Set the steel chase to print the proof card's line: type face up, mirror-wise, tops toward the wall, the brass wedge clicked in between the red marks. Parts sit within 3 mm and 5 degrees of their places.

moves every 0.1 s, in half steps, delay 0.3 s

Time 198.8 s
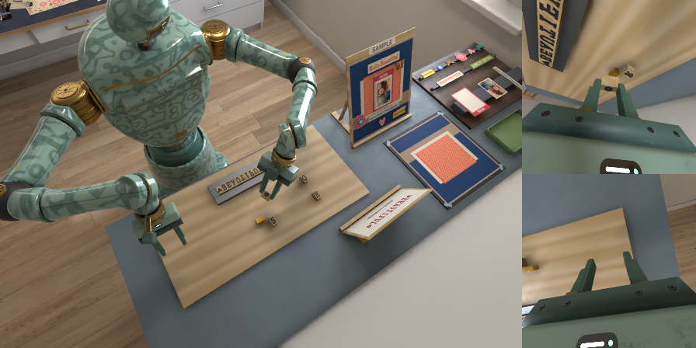C562 R447699295523590462414501449050e362656311 L509705345471588462578499438029e540665440

L495528590503526501500
L490540565503524501500
L492538534503520501500
L496528514500518500500
L497516504500512500500
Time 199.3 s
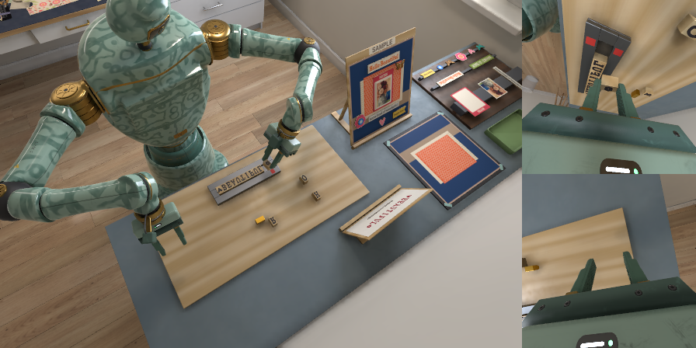C562 R447699295523589462414501449050e362656311 L510709373462588471560499420029e543667461

L498510501
hold
L500502500
hold
hold
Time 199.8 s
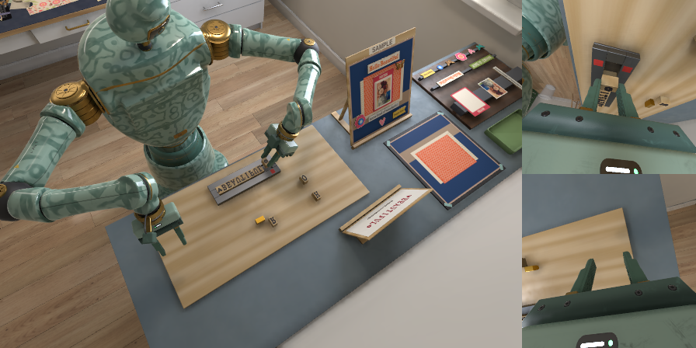C562 R447699295523589462414500449050e362656311 L509715375459588476551500414029e543669461

hold
L499510503
L499520503
L501520502
L500516500
L497512499
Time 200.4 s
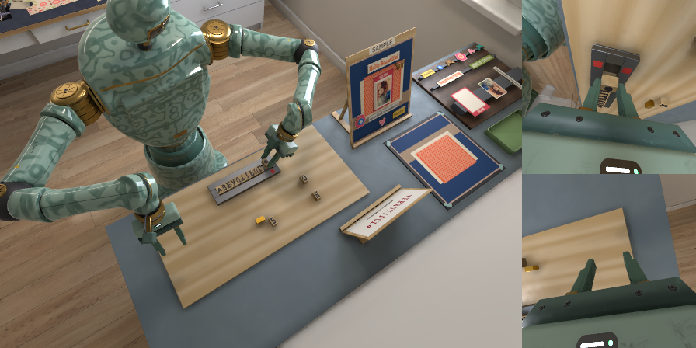C562 R447699295523589462414500449050e362656311 L509717376459588476551500414029e543670461

L496510497
L495512498
L492508498
L495504498
L498504501
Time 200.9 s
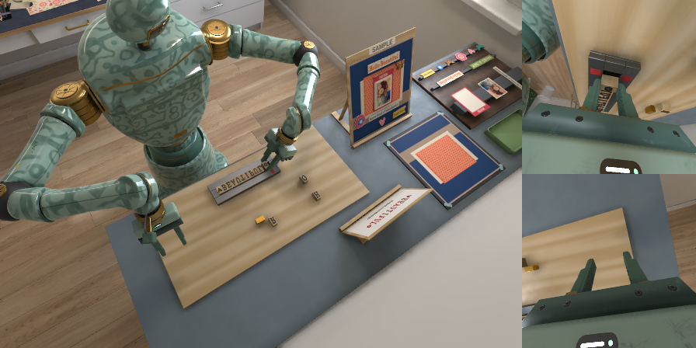C562 R447699295523589462414500449050e362656311 L509721375459588476551500414029e543672460

hold
hold
L498500501500500500515
hold
hold
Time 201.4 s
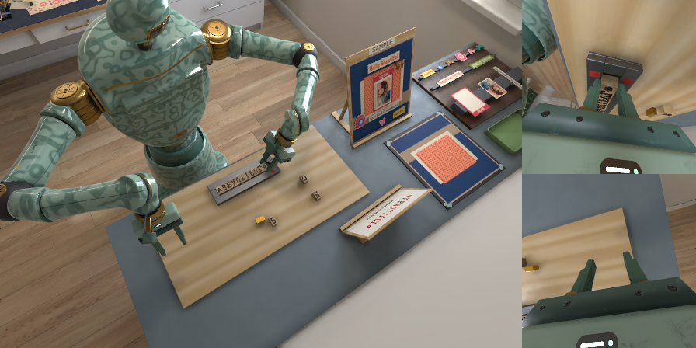C562 R447699295523589462414500449050e362656311 L508722375459588476551500414029e543673460

hold
L500494500500500500506
L498476501
L498458501500498500500
L499446494500488500500
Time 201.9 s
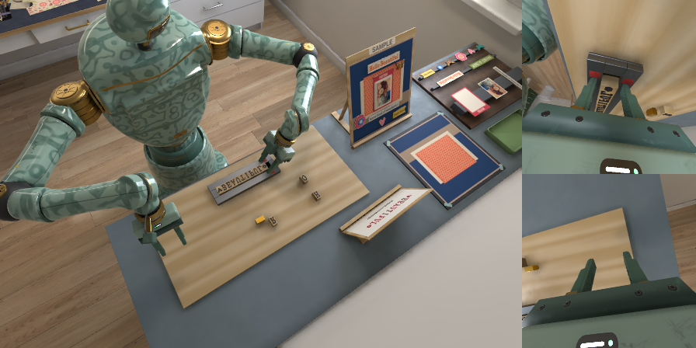C562 R447699295523589462414500449050e362656311 L508723375459588476551500414050e543672460

L499442482500476500500
L499450469502468499500
L496464459502462499500
L497478454500462500500
L498484451500462500500
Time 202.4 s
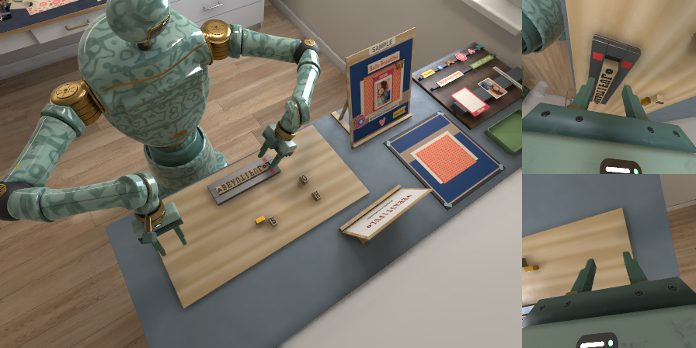C562 R447699295523589462414500449050e362656311 L508710372463588471562500421050e543668458

L497488449500462500500
L496492447499462498500
L496496447499460498500
L496498447500462500500
L497500449500462500500
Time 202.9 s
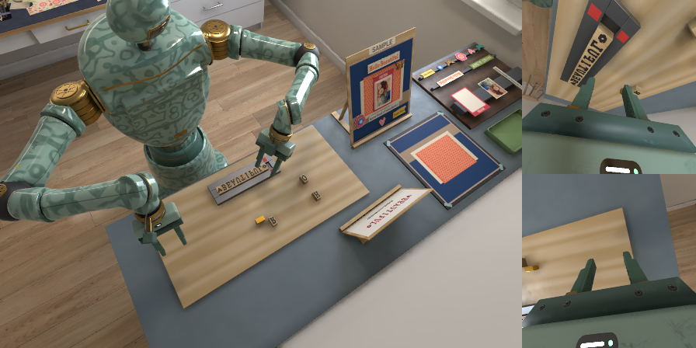C562 R447699295523589462414500449050e362656311 L507706358476588460586500448050e542666448

L497500449500462500500
L498500451500462500500
L497500449501462497500
L495502450501460497500
L494504453499460498500
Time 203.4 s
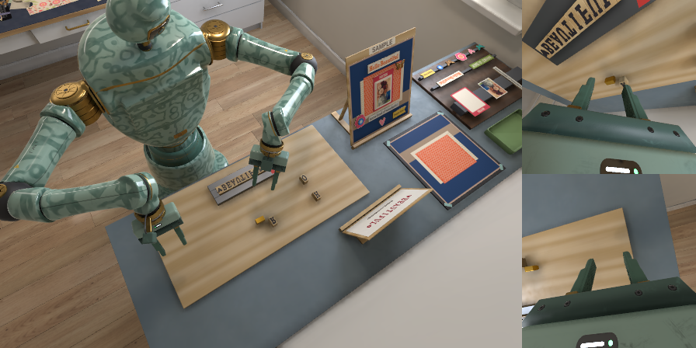C562 R447699295523589462414500449050e362656311 L506705344491589454598501482050e538666435

L494508453500462500500
L494512456500462500500
L490524465501462497500
L489532476501462497500
L494530490500464500500
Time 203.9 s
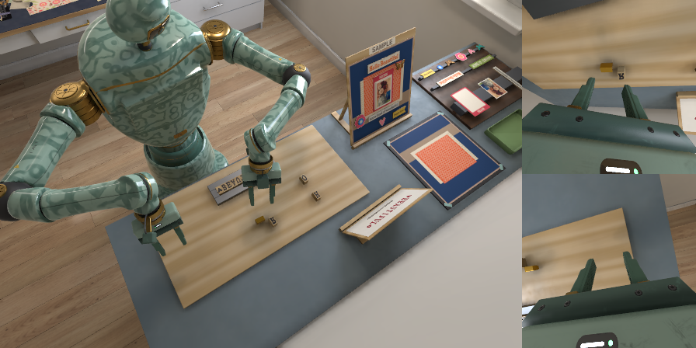C562 R447699295523589462414500449050e362656311 L505707330509589455598500519050e530665419

L500526500500470500500
L499518503500482500500
L499510503
L501504502
hold
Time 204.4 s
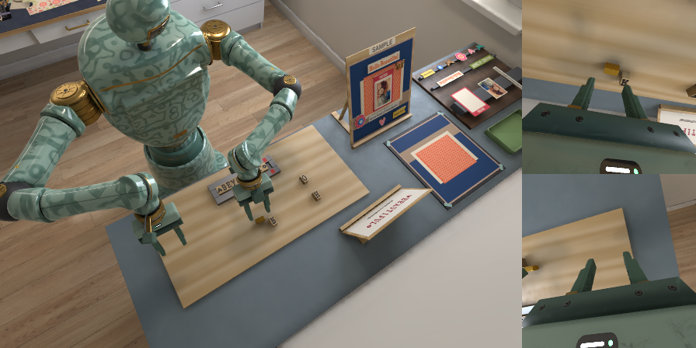C562 R447699295523589462414500449050e362656311 L503714326523589460587500549050e524667412

L498500501
hold
hold
hold
L501512502500504500488
L501526502500508500500
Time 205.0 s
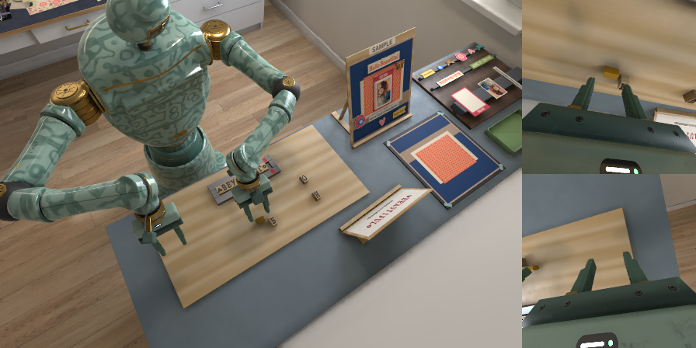C562 R447699295523589462414500449050e362656311 L503716326523589460587500550050e524668412

L500530500
L500526500499502498500
L498516501
L499510503
hold
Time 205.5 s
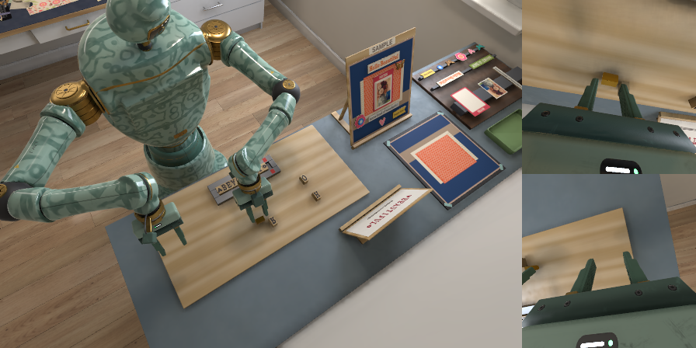C562 R447699295523590462414500449050e362656311 L503721326522589460588500547038e524671413

hold
L500498500500500500462
hold
hold
hold
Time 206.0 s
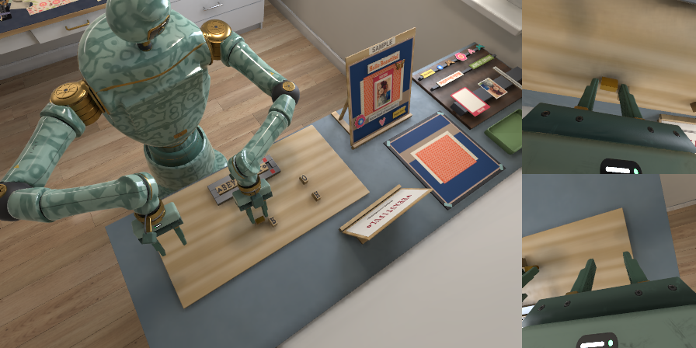C562 R447699295523589462414500449050e362656311 L504723326522589459588499547029e524672413

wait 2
L498478501
L499454503500502500500
L500440509500510500500
L500436516500520500500
L504446528500530500500
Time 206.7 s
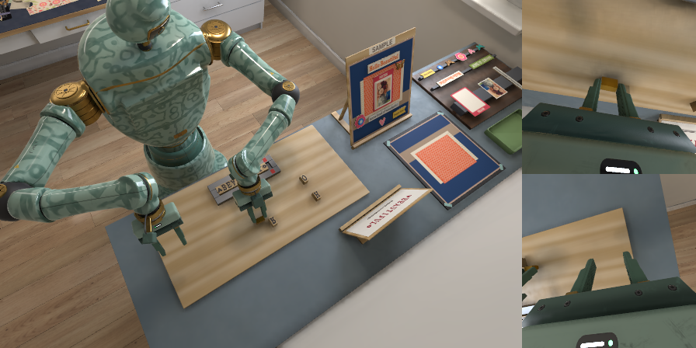C562 R447699294523590462414500449050e362656311 L503720326522589459589499546029e525670413

L508462539501536502500
L510474547501538502500
L509484550501538502500
L510490551500538500500
L510496554500538500500
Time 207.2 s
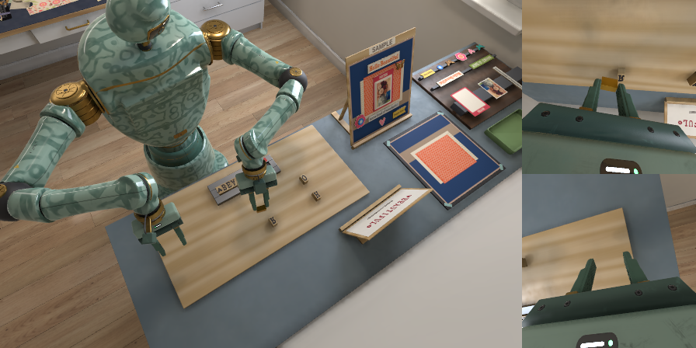C562 R447699295523589462414501449050e362656311 L505707333511589456597499524029e533664424

L510498556501538502500
L511498553501538502500
L511498553500538500500
L510500556500540500500
L510500556500538500500
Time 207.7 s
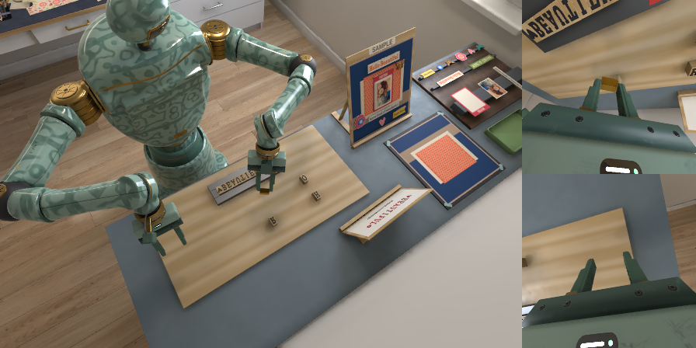C562 R447699295523589462414501449050e362656311 L508705347495589455599500488029e540665440

L512500555500538500500
L510502556501538502500
L510504556501538502500
L509506557500538500500
L507512553500538500500
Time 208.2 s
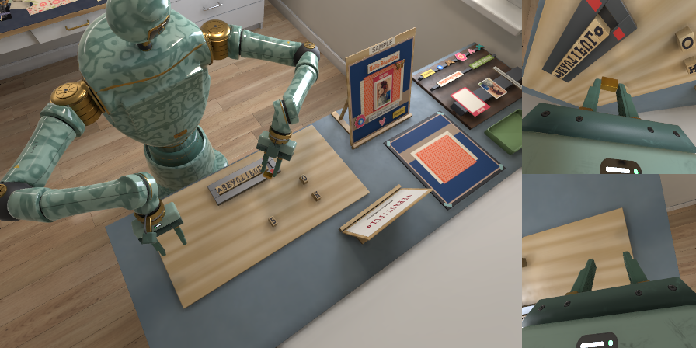C562 R447699295523589462414501449050e362656311 L511705362479589460588499453029e543665455

L500524546502538499500
L495532537502536499500
L496530521500534500500
L496526509500530500500
L497518504502518499500
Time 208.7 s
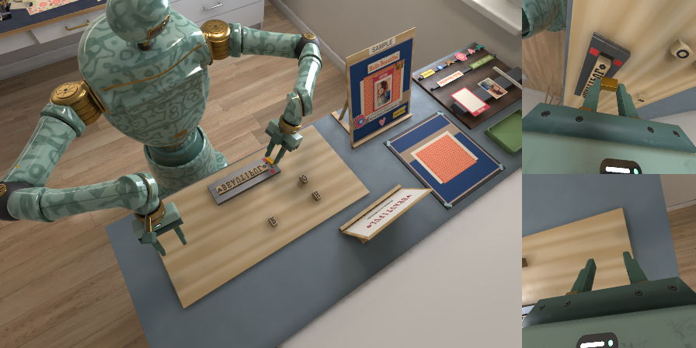C562 R447699295523589462414501449050e362656311 L513710375466589470566500425029e544667464

L500508500
L500502500
L498502501
hold
hold
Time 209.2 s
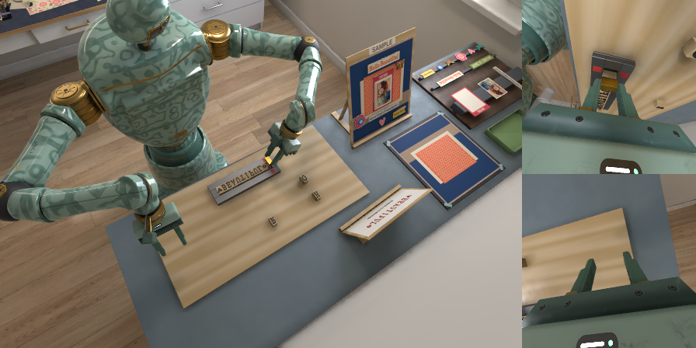C562 R447699295523589462414500449050e362656311 L512715377462590478551500414029e543668462

hold
L501506502
L502516503
L501518502
L501516502
L498512501
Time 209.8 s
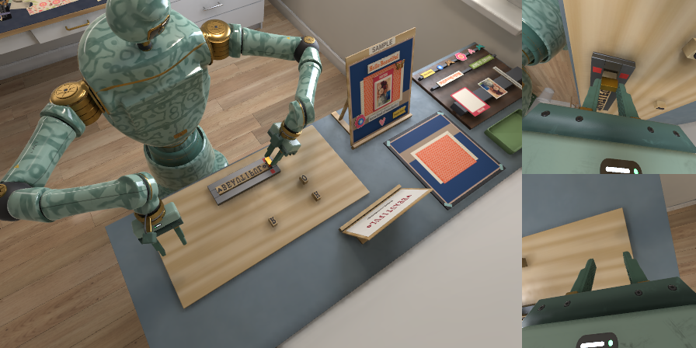C562 R447699295523589462414500449050e362656311 L512717377462590477552500414029e543669462

L498510501
L499510503
L501510502
L501508502
L498504501
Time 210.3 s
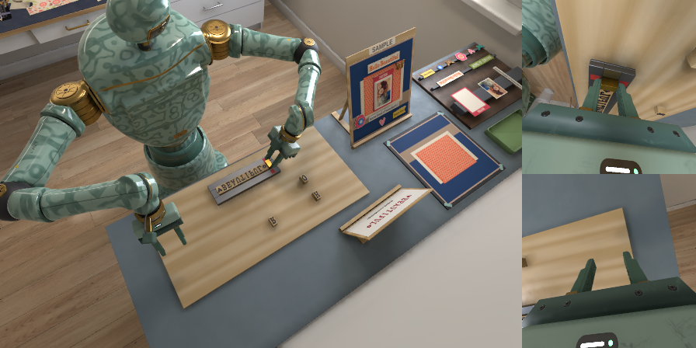C562 R447699295523589462414500449050e362656311 L513721377462590477552500414029e543670463

L498502501
hold
hold
L501508502
L501512502
L501518502
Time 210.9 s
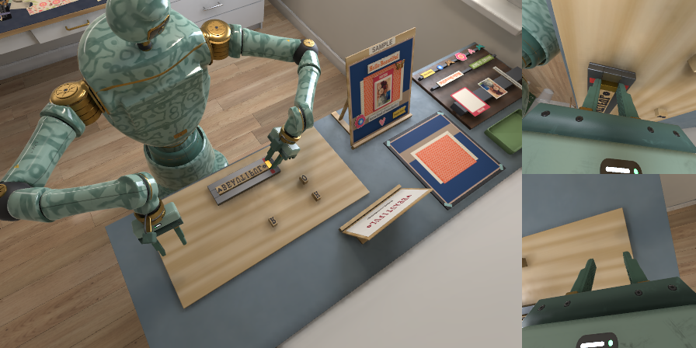C562 R447699295523589462414500449050e362656311 L513722377462589477552500414029e543671462

L498522501
L499522503
L499518503
L499510503
L499500503
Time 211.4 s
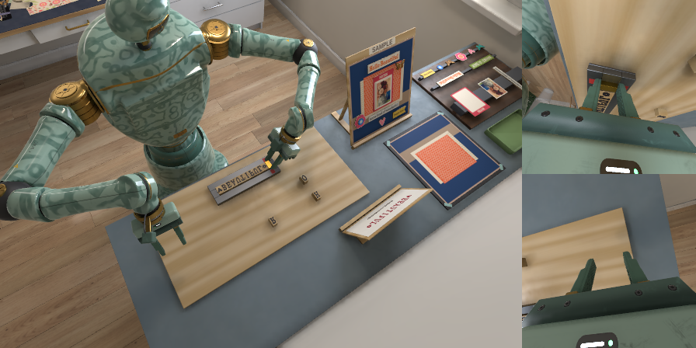C562 R446698295523589462414501449050e362656311 L513723377461589476551499414029e543671463

L499494503
L499488503
hold
hold
hold
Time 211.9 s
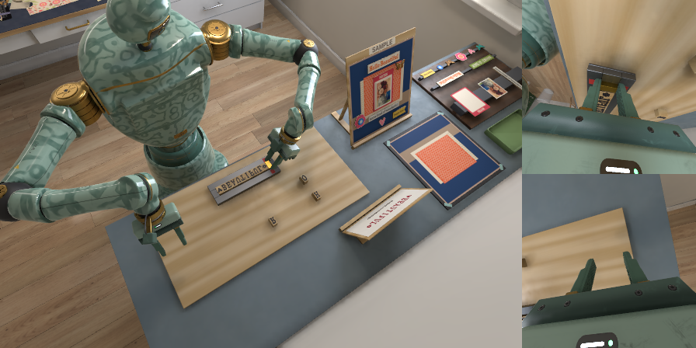C562 R447699294523590462414500449050e362656311 L513723377462590477551500414029e543671463

L500488500500502500517
hold
L499490503
hold
L498496501500500500514
L498482501
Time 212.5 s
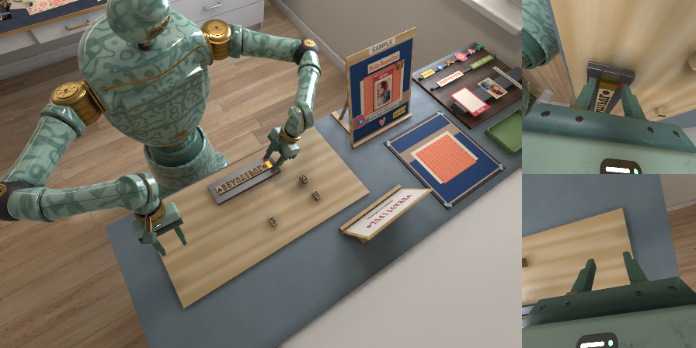C562 R447698295523589462414501449050e362656311 L513721377462590477551500414046e543670462

L498464501
L499448503
L499432507499500503500
L500418516
L499414528e501458522
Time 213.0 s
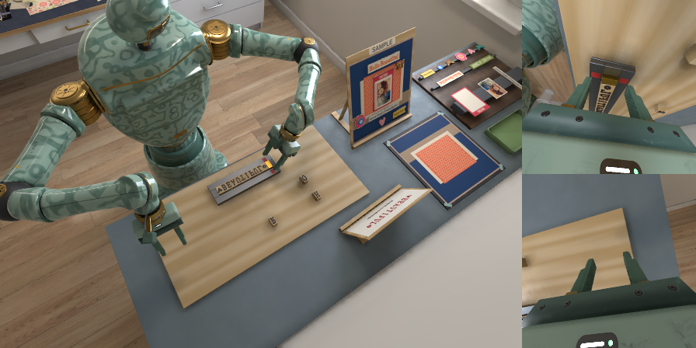C562 R447699295523589462414500449050e362656311 L513716378462590477551500414060e544668462

L501416538
L500428541
L500442537
L500458530
L502474520
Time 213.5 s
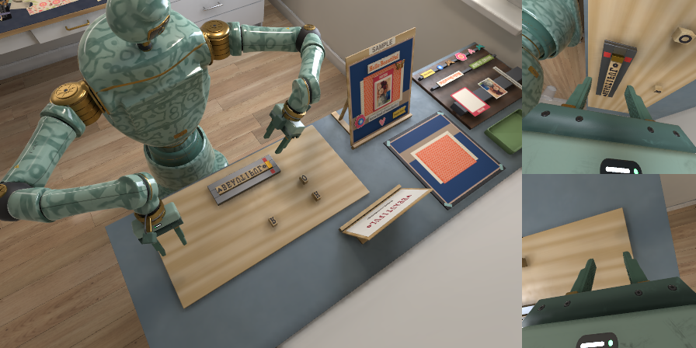C562 R447699295523589462414501449050e362656311 L513695384462589477551500414060e544658469

L500486512
L498492505
hold
hold
L500500500
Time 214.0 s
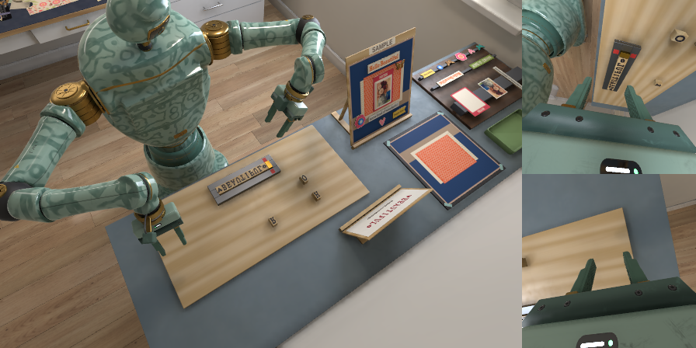C562 R447699295523589462414500449050e362656311 L514686390462590477551500414060e543656473

hold
hold
L500500500
hold
hold
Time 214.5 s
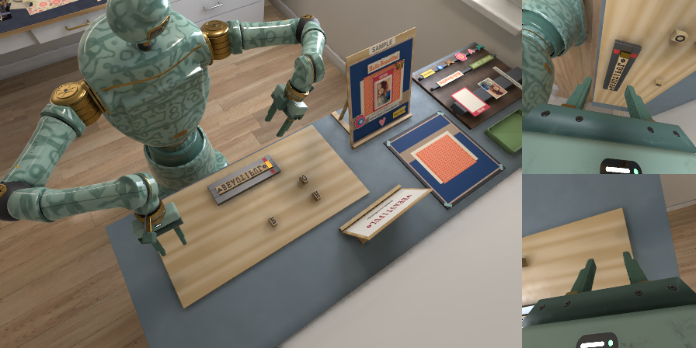C562 R447699295523589462414500449050e362656311 L514686390462590477551500414060e543656473

hold
hold
hold
hold
hold
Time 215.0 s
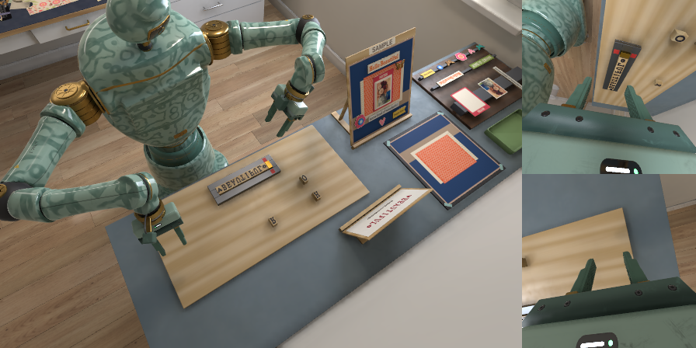C562 R447699295523589462414500449050e362656311 L514686390462590477551500414060e543656472

done
